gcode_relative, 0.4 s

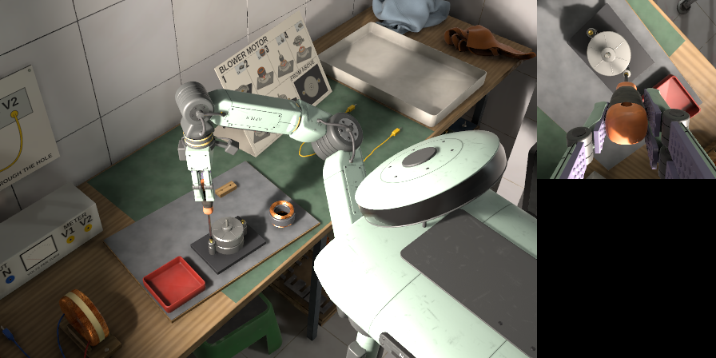R 633 113 1111, -2 -1 -100, -75 66 1, 31. Base. Camera -247 676 2148, 54 -47 -70, -65 -76 0

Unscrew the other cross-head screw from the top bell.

G91 G1 X54.5 Y-23.7 Z1.7 A0.2 B0.1 C-37.9 S21.8
